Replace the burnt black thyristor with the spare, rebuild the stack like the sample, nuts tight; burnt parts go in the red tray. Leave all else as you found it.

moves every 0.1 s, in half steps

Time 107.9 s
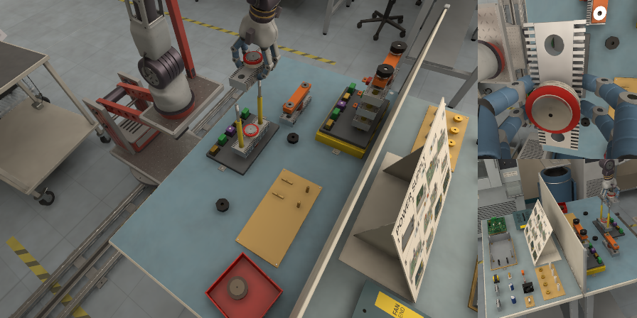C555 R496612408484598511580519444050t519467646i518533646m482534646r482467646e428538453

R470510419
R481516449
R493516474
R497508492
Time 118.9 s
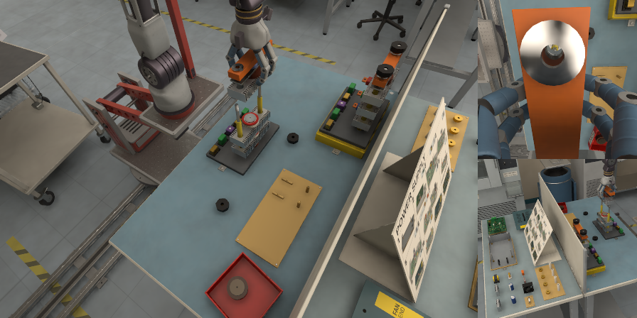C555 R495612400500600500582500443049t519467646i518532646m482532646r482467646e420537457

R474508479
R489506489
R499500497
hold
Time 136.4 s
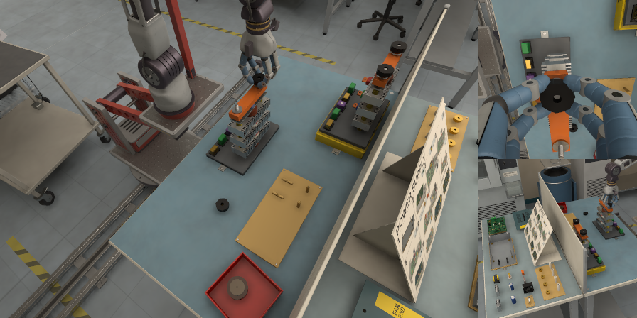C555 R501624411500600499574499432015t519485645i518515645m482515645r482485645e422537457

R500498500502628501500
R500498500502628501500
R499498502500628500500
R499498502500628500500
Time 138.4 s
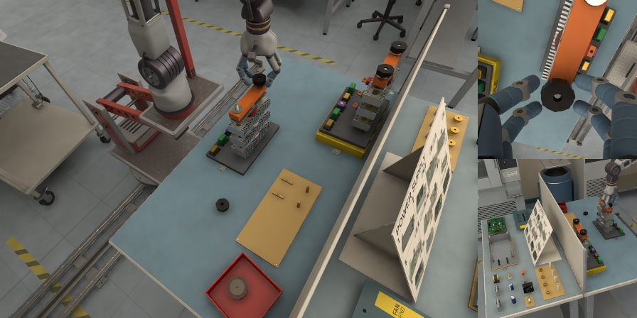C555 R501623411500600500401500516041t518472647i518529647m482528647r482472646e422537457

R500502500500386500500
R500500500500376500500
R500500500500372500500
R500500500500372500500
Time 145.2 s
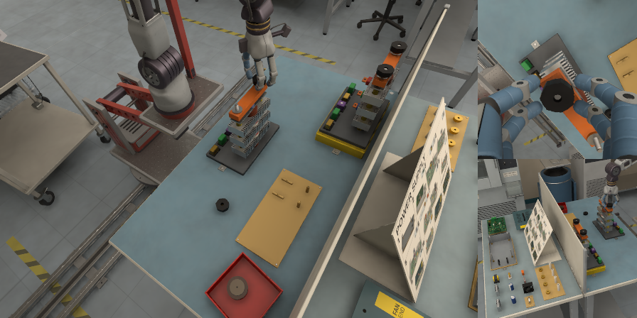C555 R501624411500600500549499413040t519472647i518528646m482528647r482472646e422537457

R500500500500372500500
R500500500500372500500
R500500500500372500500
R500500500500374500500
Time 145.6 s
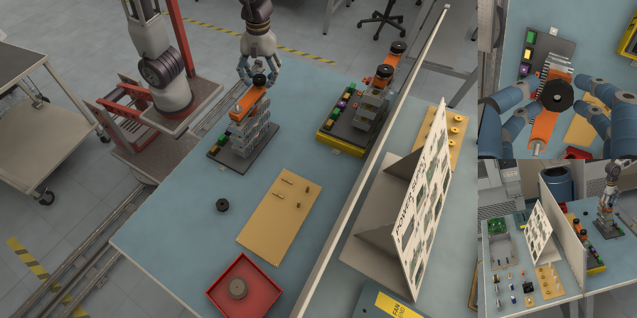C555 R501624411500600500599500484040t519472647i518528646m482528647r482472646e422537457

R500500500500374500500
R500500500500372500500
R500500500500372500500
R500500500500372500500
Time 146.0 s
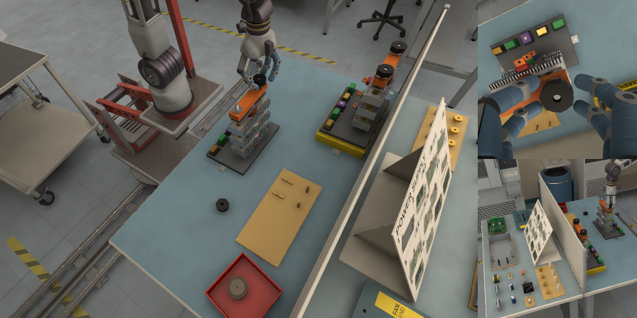C555 R501624411500600500574500567040t519472647i518528646m482528647r482472646e422537457

R500500500500372500500
R500500500500372500500t500501500m500499500
R500500500498372499500t500505500i500497501m500495500r500503501
R500500500498374499500t500508500i500493501m500492500r500507501
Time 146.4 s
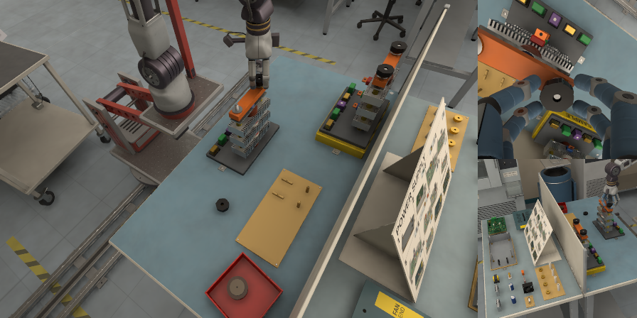C555 R501624411500600500494500600036t519475647i518527647m482526647r482473647e422537457

R500500500500408500500t500510500i500490500m500489500r500510500
Rt500505500i500494500m500495500r500506500
R500500500500526500500t500505500i500494500m500494500r500506500
R500500500500584500500t500507498i500491497m500491497r500509497
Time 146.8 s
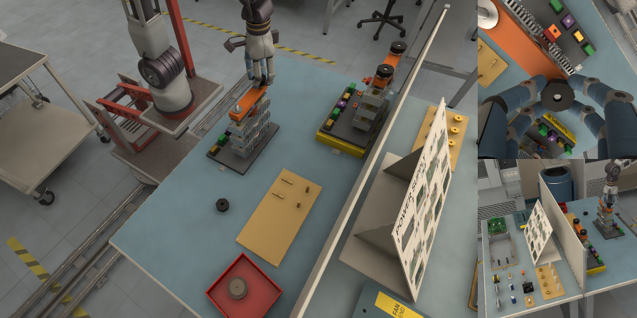C555 R501624411500600500480500598023t519481647i518520647m482519647r482481647e422537457

R500500500500616500500t500516493i500478491m500477490r500522491
R500500500500626500500t500523488i500469484m500469483r500531484
R500500500500628500500t499522489i500471485m500471485r500527486
R500498500500628500500t499521491i500474488m500472487r500525488
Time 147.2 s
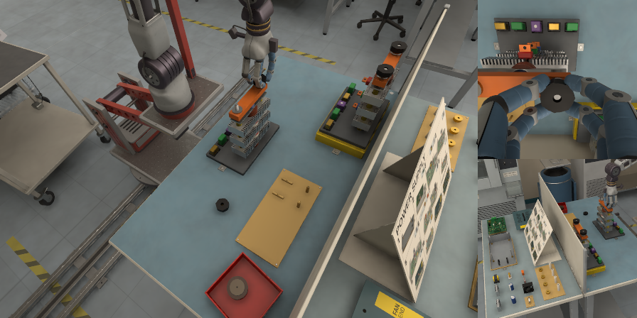C555 R501624411500600500563500578016t520484646i518516645m482516645r482485645e422537457

R499498502500628500500t499519491m500473487
R499498502500628500500r500524489
R499498502500628500500t498519492i500475489m500474488
R499498502502628501500i500476489r500523490
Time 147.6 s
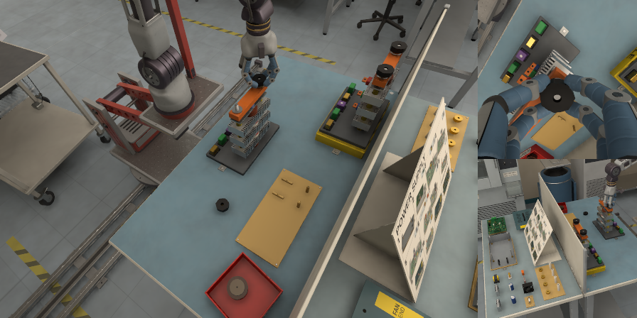C555 R501624411500600499600500500016t520484646i518516646m482516646r482485645e422537457

R499498502501628498500
R499498502500628500500t499517493i500477490m500475489r500521491
R499498502500628500500i500479491m500477490r500520491
R502498501500628500500t499515494i500480492m500478491r500518493
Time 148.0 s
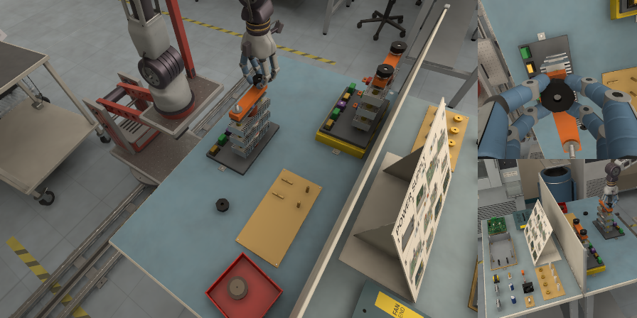C555 R501624411500600499562500422016t520484646i518516646m482516646r482485646e422537457

R500498500501628498500t499514494i500482492m500480491r500516493
R502498501501628498500t498513495i501483493m501481492r501515494
R502500501500628500500i501484494m501482493r501514494
R502500501500628500500t498512495i501484494m501483493r501514494
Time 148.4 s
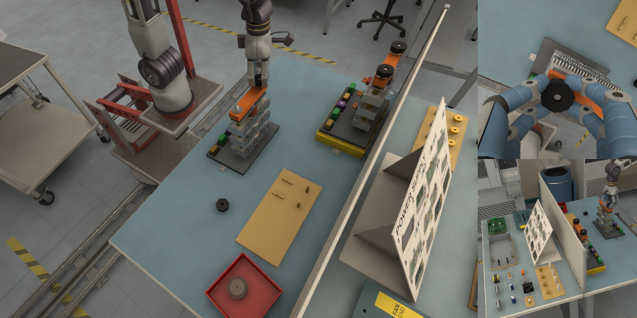C555 R501624411500600500477500403017t519484646i518516646m482517646r482485646e422537457

R500500500500628500500t499512495i501485494m501483493r501513495
R500500500500628500500i501486494m501484493r501512495
R500500500500628500500i501486494r501512495
R500500500500628500500t499511496i501487495m501486495r501511496
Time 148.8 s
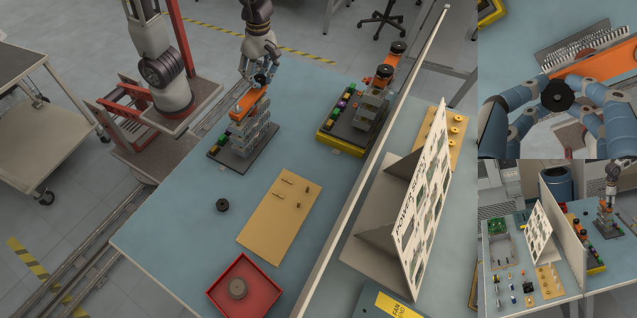C555 R501624411500600500410500457017t519484646i518517646m482516646r482485646e422537457

R500498500500628500500t499505498i500494498m500493498r500505498
R500500500500626500500t500499500i500500501m500500501r500501500
R500500500500592500500i500501500m500501500r500499500
R500500500500544500500
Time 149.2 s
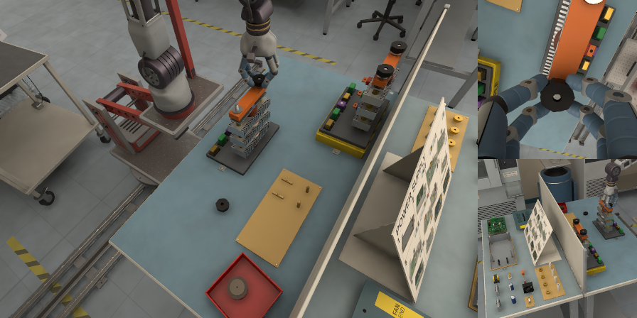C555 R501624411500600500404500529021t519482647i518518647m482518647r482483646e422537457

Rt500499500i500501500m500501500
R500500500t500498500i500502500m500502500r500499500
Rt500494500i500506500m500506500r500494500
Rt499491500i500511500m500510500r500488500
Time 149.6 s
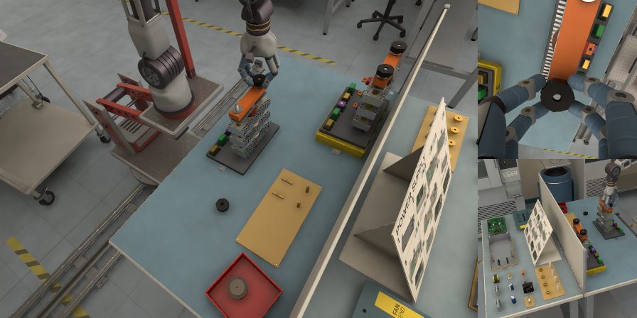C555 R501624411500600500405500530028t519478647i518522646m482521647r482480646e422537457

Ri500512500m500508500r500487500
R500500500500494500500t499496500i500505500r500493500
R500500500500456500500r500498500
R500500500500408500500i500498500r500501500
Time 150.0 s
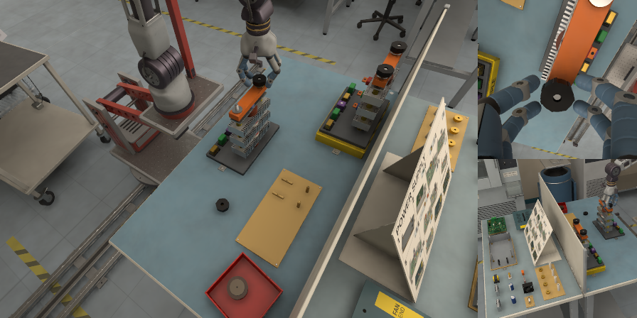C555 R501624411500600500401500511041t518472647i518529647m482528647r482471646e422537457

R500500500500380500500
R500500500500374500500
R500500500500372500500
R500500500500372500500
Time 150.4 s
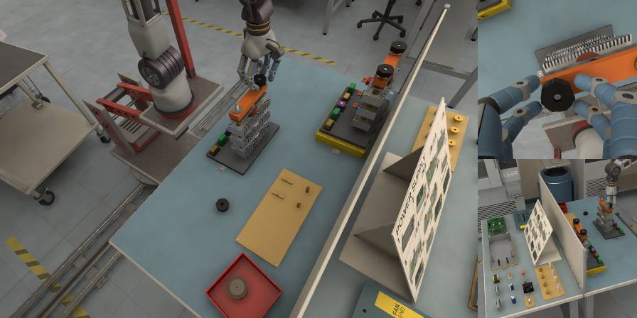C555 R501624411500600500429500429040t518472647i518528647m482528647r482472646e422537457

R500500500500372500500
R500500500500374500500
R500500500500372500500
R500500500500372500500
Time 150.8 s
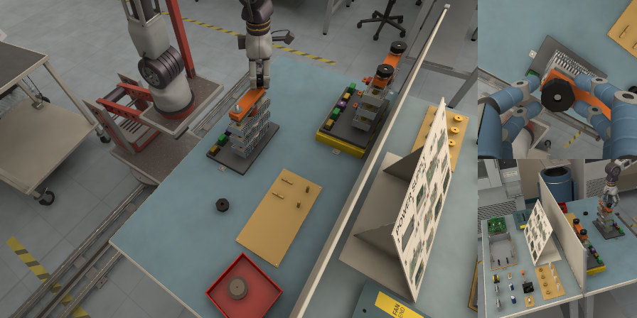C555 R501624411500600499511499401040t518472647i518528647m482528647r482472646e422537457

R500500500500372500500
R500500500500374500500
R500500500500372500500
R500500500500372500500
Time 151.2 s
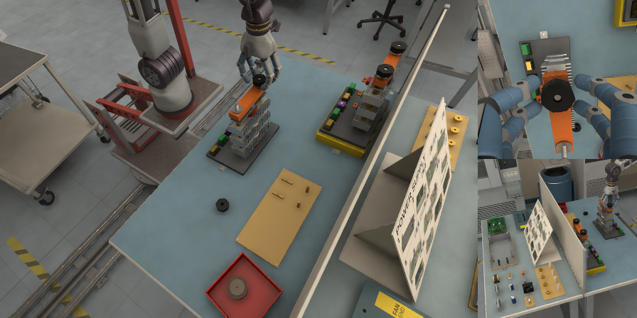C555 R501624411500600499585500447040t518472647i518528647m482528647r482472646e422537457

R500500500500372500500
R500500500500374500500
R500500500500372500500
R500500500500372500500t500502500i500499500m500498500r500501500
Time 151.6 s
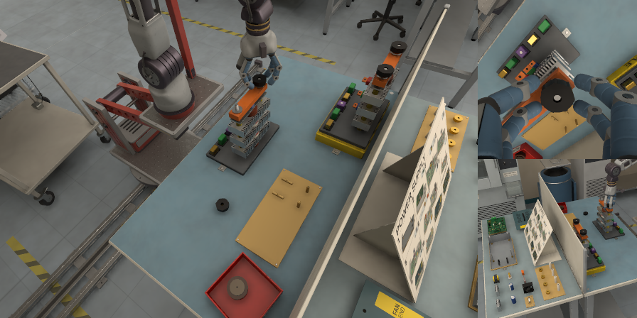C555 R501624411500600500594500533040t518472647i518528647m482528647r482472646e422537457

R500500500500372500500t500505500i500495500m500495500r500504500
R500500500500378500500t500509500i500492500m500491500r500508500
R500500500500418500500t500511500i500489500m500489500r500510500
R500500500500470500500t500506500i500493500m500494500r500511500
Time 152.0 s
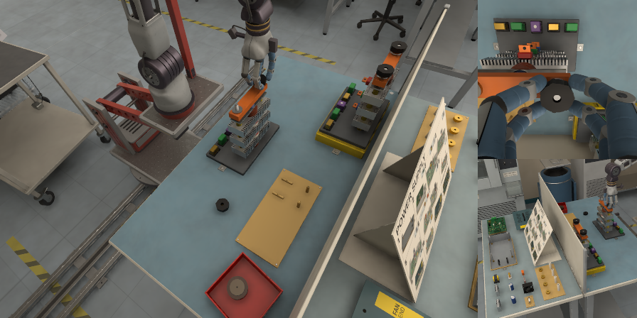C555 R501624411500600500552500586022t518481647i518520647m482520647r482479646e422537457

R500500500500534500500t500501500i500495500m500494500r500505500
R500500500500584500500t500506498i500493498m500492497r500506498
R500500500500612500500t500520492i500475489m500473488r500524489
R500500500500618500500t500529485i500463478m500462477r500536479
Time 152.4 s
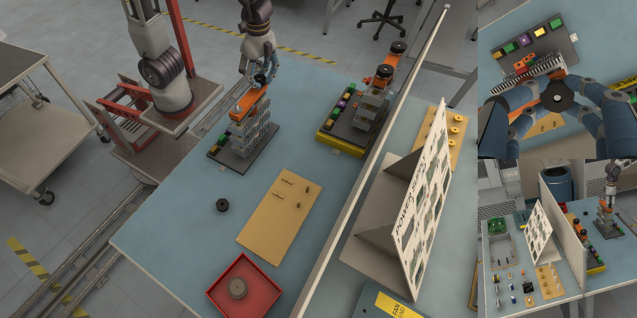C555 R501624411500600500590500543014t519485646i518515646m482515646r482484646e422537457

R500498500500618500500t500524488i500469483m500467482r500531483
R500498500502618501500t499516492i500477489m500476488r500522489
R500498500502618501500t499514493i500479490m500479490r500520491
R500498500500618500500t499513494i500481491m500480491r500518492
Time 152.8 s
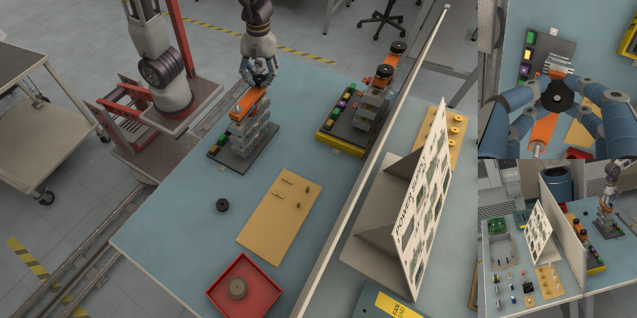C555 R501625411500600500593500463013t519486646i518514645m482515646r482485645e423537457

R500498500500618500500t499515493i500479490m500478489r500521490
R499498502500618500500t499513494i500482492m500481491r500518492
R499498502500618500500t499512495i500484493m500483492r500516493
R500498500500618500500t499513495i500482492m500481492r500517493
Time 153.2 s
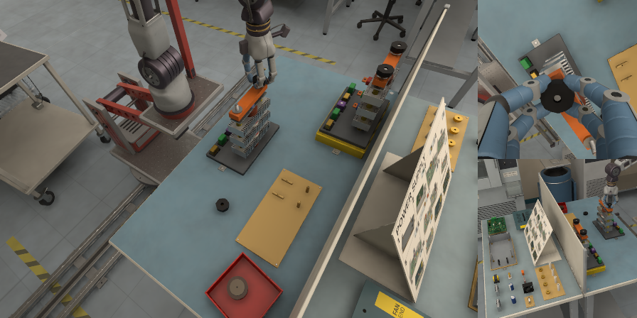C555 R501625411500600500535500407013t519486646i518515646m482515646r482485645e422537457

R500498500500618500500t499515494i500479490m500478490r500520491
R500498500500618500500t499516493i500478489m500477489r500521490
R500498500500618500500i500477488m500476488r500522489
R500496500500618500500t499517492m500475488r500523489
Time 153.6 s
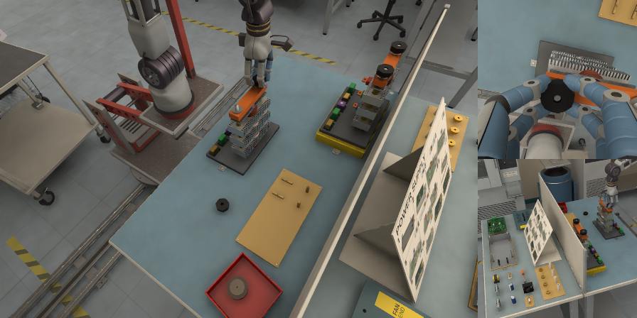C555 R501625411500600500455500411013t519486646i518514645m482515646r482485645e423537457

R500496500500618500500t499516492i500477489m500476488r500522489
R499496502500612500500
R499496502500576500500
R500496500500534500500t500518492m500475488
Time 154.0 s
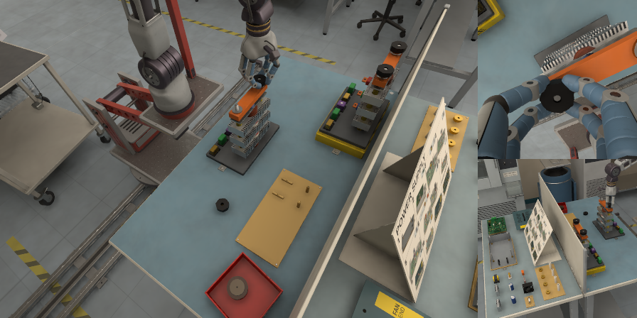C555 R501625411500600500411500454013t518484646i518513645m482516646r482486645e423537457

Rt500521490i500477488m500472486r500522489
Rt500522489i500476487m500470485r500523488
hold
Rm500471485
R499494502
R499492502t500522489i500475486m500470484r500524487
hold
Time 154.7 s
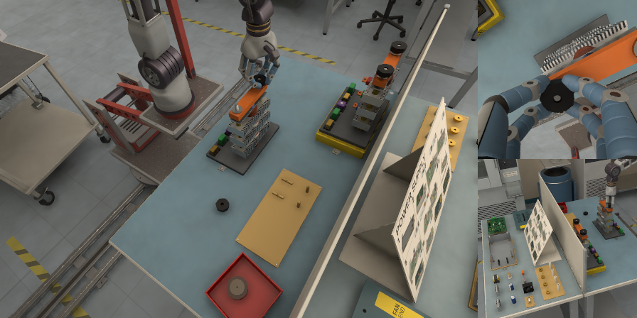C555 R501625411500600500412500453013t519484646i518513645m482516646r482486645e423537457

hold
Rt500513495i500485494m500482493r500514494
Rt500501500i500498500m500498500r500501500
Rt500499500i500501500m500501500r500499500
hold
Rt500500499i500501499m500500499r500500499
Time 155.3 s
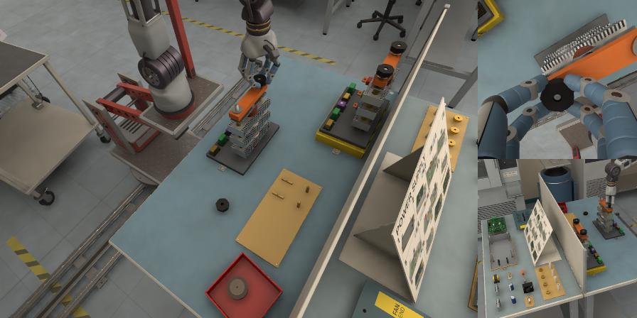C555 R501624411500600500411500454018t519482647i518516646m482518647r482484646e422537457

Rt500499499i500500499m500500499r500500499
Rt500496499i500503499m500503499r500497499
R500498500t500493500i500507500m500506500r500493500
Ri500509500m500506500r500491500
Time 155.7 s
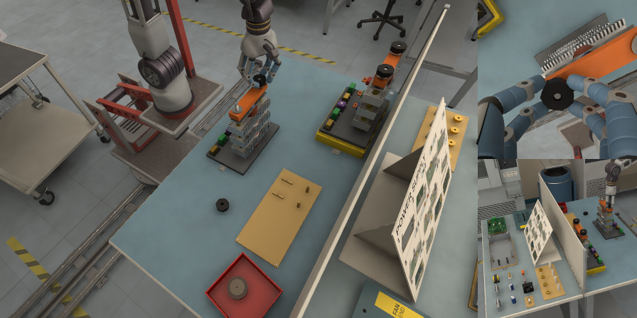C555 R501624411500600500410500455027t519477646i518520646m482522646r482480645e422537457

Rt500497501i500509501m500504501r500492502
R500492500t500498500i500505500m500503500r500495501
R500472500t500497501i500503501m500504501r500497501
R496450490500496500500t500497500m500503500
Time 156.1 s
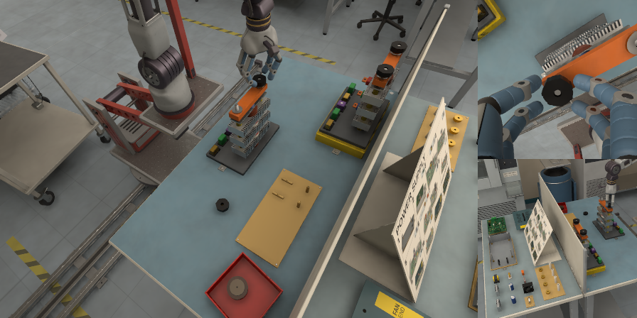C555 R501620411500600500410500455038t519474647i518527646m482526647r482473647e422537458

R485430468500488500500
R470434436500476500500
R455460402500458500500
R447494380500442500500
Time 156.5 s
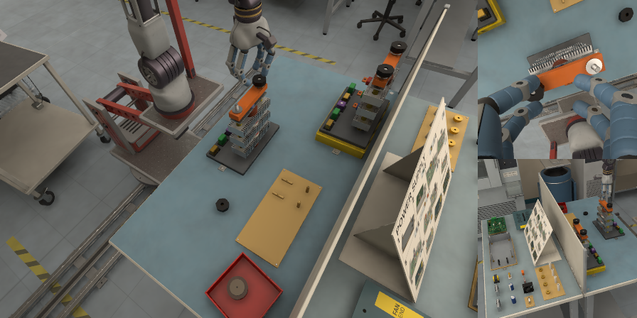C555 R494609396500600500422500437040t519472646i518528647m482527646r482473647e421537457

R444520372500428500500
R445538374498416499500
R446554377497408501500
R448566382497402501500
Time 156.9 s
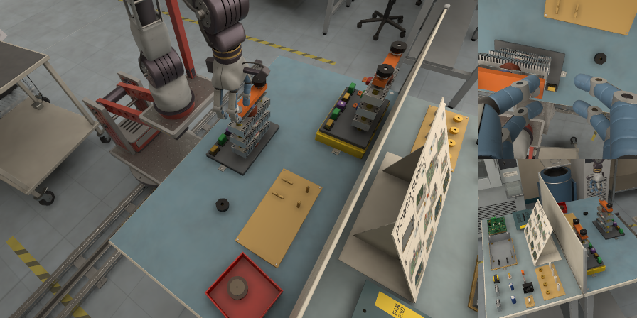C555 R482617371500600500471500404040t519472646i518528647m482528646r482473647e426539447

R452578388497398501500
R455590398497398501500
R457600407497402501500
R462610418498408499500
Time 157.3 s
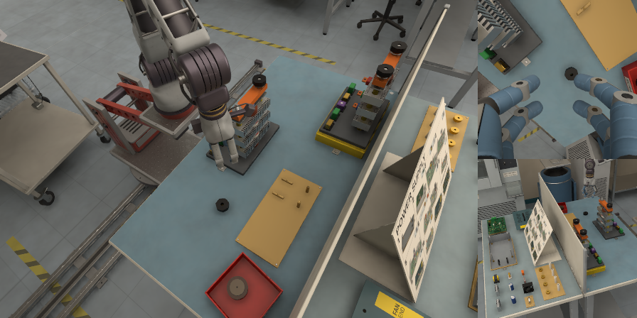C555 R473636351500600500539500408040t519472646i518528647m482528646r482473647e431543432

R468620429498416499500
R477626445497426501500
R483630461497440501500
R490616477500458500500
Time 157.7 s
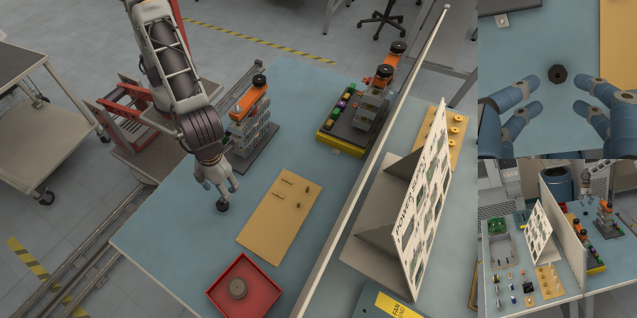C555 R468662340500600500577500437040t519472646i518528647m482528646r482473647e435550416

R496586490500476500500
R499550497498488499500
hold
R500504500
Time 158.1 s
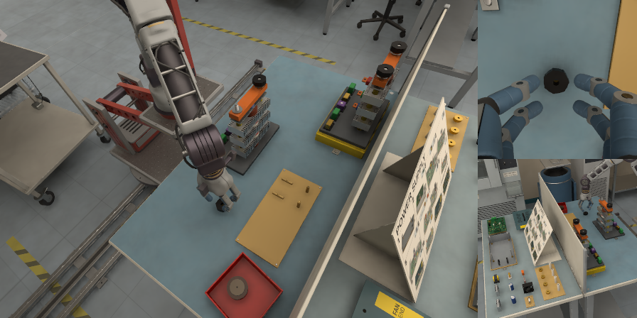C555 R468671339500600500582499443040t519472646i518528647m482528646r482473647e437554410

hold
hold
R500500500
hold
R500504500
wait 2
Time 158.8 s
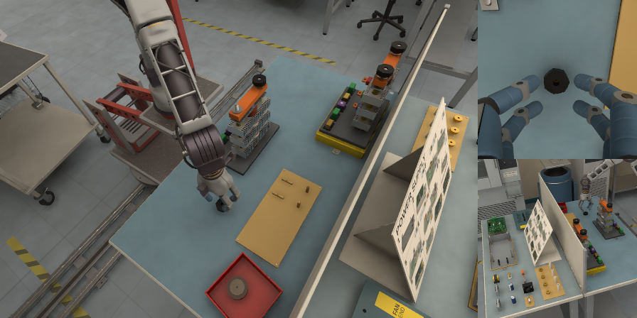C555 R468672339500600500582499443040t519472646i518528647m482528646r482473647e437554410

hold
R498510499
R497524501
R497540501
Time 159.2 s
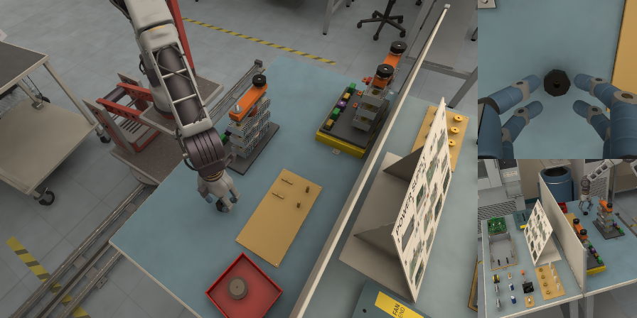C555 R467675339500600500582499443040t519472646i518528647m482528646r482473647e438554409

R497548501
R500542500
R500530500t500501500i500498500m500499500r500502500
R500516500t500505500i500494500m500495500r500505500
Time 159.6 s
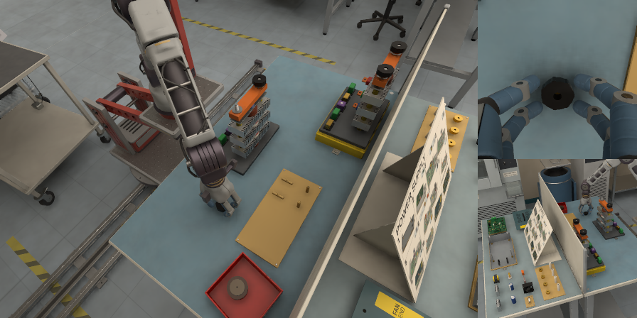C555 R467682340500600500582499443039t519473646i518527647m482527646r482473647e439557405

R500508500t500508500i500491500m500492500r500509500
R500502500t500511500i500494500m500489500r500507500
Rt500505500i500494500m500495500r500505500
Rt500504500i500495500m500495500r500505500
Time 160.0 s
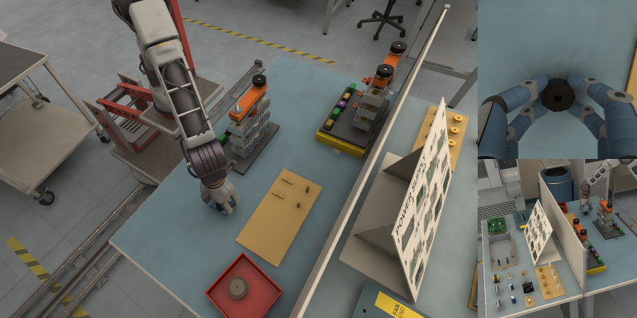C555 R467683340500600500582499443021t519482647i518519647m482519647r482481647e439558405

Rt500505498i500490497m500492497r500509497
R500498500t500514494i500478490m500479491r500521491
R500492500t500516493i500477489m500477490r500523490
R500480500500498500500t500513494i500480491m500481492r500520491
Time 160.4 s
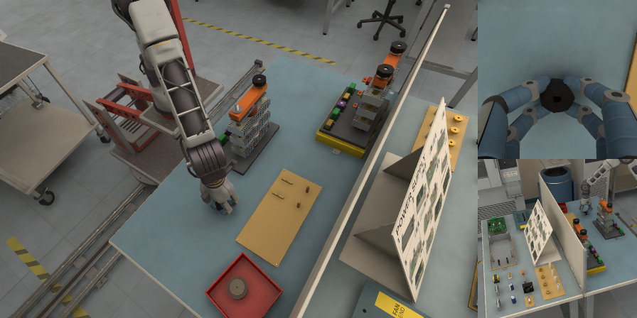C555 R467682340500600500582499443014t519485645i518515645m482514645r482485646e439557405

R502452501500480500500i500482492m500483493
R502422505500458500500t499512495r500519492
R506396517500430500500i500481492
R511382532499406502500t499513495i500480491m500481492r500521491
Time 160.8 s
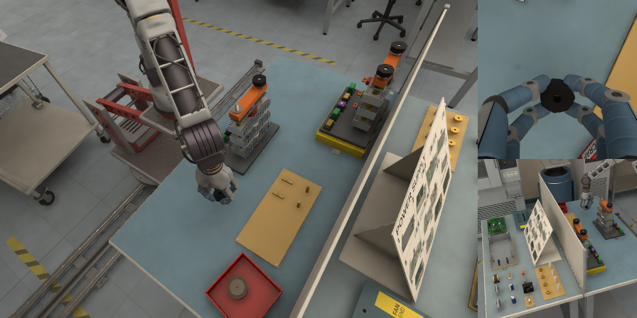C555 R468665342501600500597499475014t519485645i518515645m482515645r482485645e436552412

R517380548499392502500t500515493i500477489m500479490r500523489
R522384558502390501500t500516493i500476489m500478489r500524488
R523390567502390501500i500477489m500478490r500524489
R526394575500390500500m500479490r500523489
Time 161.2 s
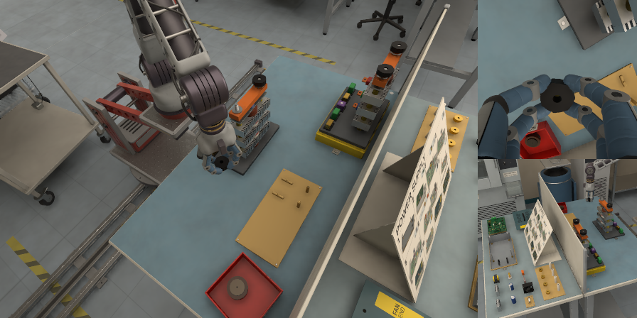C555 R472642354500600499586500550014t519486645i518515645m482514645r482485645e432544429

R527400582500390500500t499514494
R529404585502390501500
R531410590502390501500
R532418592502392501500i500478490m500480491r500522490
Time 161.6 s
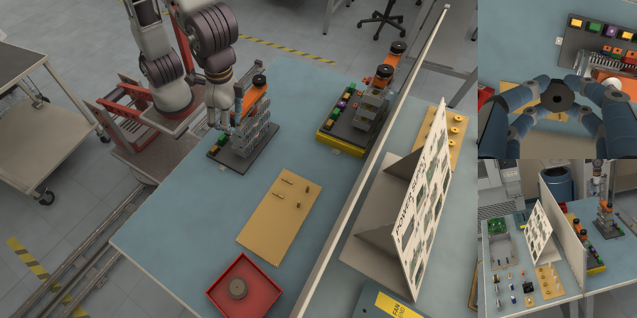C555 R479622372500600499526501596014t519485645i518515645m482514645r482485645e426539445

R531436590500392500500
R528456580500394500500
R519488555502410501500
R509512527502434501500
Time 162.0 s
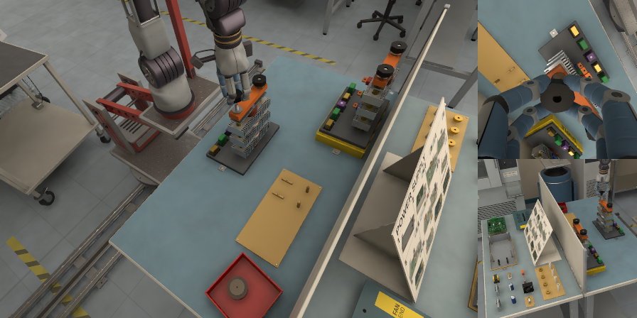C555 R484616386499600499460500592014t519485645i518515645m482514645r482485645e421537455

R503518508503464499500
R501506503501486498500
hold
hold
